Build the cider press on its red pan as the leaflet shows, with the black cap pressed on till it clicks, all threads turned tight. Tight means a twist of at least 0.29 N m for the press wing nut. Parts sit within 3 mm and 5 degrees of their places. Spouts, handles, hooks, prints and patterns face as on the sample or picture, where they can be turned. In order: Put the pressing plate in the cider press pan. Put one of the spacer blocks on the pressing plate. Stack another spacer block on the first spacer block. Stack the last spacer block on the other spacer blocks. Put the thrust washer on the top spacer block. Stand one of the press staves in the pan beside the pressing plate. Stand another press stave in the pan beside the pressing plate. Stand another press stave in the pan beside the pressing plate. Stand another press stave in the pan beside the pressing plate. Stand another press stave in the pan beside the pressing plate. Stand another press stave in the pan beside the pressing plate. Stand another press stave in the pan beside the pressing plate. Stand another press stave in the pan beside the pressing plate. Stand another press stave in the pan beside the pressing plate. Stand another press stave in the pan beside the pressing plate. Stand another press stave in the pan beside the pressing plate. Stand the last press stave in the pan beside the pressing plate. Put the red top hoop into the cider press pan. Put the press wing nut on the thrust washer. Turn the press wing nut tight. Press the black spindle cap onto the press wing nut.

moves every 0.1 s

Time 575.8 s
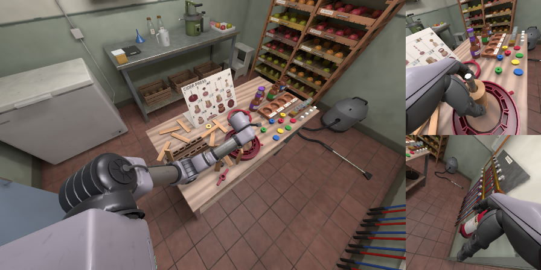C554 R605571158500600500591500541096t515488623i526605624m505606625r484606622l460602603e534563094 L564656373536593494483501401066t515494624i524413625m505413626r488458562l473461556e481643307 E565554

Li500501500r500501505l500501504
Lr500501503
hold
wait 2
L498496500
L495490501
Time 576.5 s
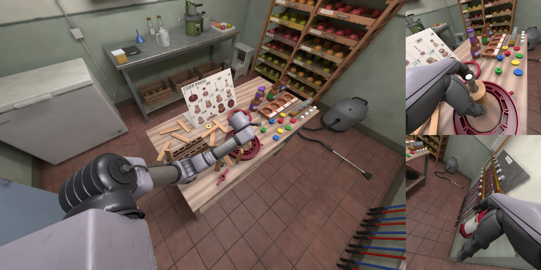C554 R605571158500600500591500541096t515488623i526605624m505606625r484606622l460602603e534563094 L564654373536593495483501401065t515493624i524414625m505413626r489460566l473462559e481643307 E565554

L492483502500502501500
L491478503501506502500
L490479506501509503500
L489487508501511504500
L490494509501510503500
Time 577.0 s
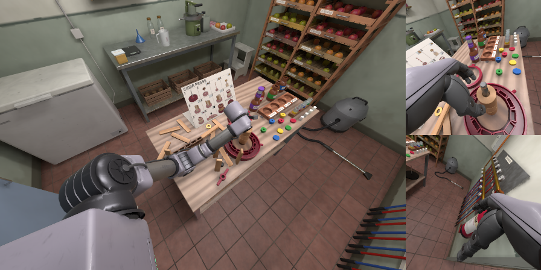C554 R605571158500600500591500541096t515488623i526605624m505606625r484606622l460602603e534563094 L558645376531595492470501405065t515493624i524414625m505413626r489460566l473462559e477640314 E565554

L492500507501506502500
L495502504501503501500
L498502501500502500500
hold
hold
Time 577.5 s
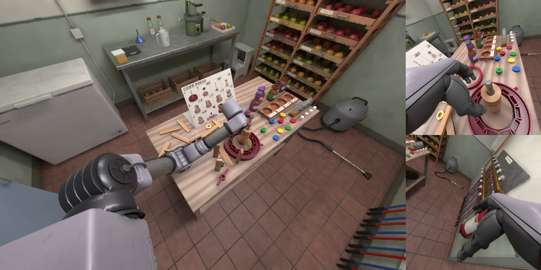C554 R605571158500600500591500541096t515488623i526605624m505606625r484606622l460602603e534563094 L556646377529595491465502406065t515493624i524414625m505413626r489460566l473462559e474640318 E565554

hold
Li500499500m500501499
Lt500504501i501494501m500512496
Lt499511501i501488501m500534479
Lt500516499i502485499m500539462
Lt500514497i501489498m500527460
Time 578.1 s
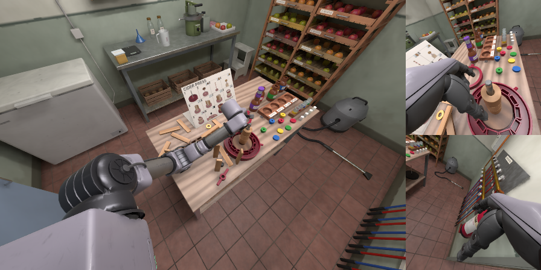C554 R605571158500600500591500541096t515488623i526605624m505606625r484606622l460602603e534563094 L556646377529595491465502406066t515506625i525399626m505452595r489460566l473462559e474640318 E565554

hold
Lt500504499m500503490
Li500499500m500501494
Lm500500495
hold
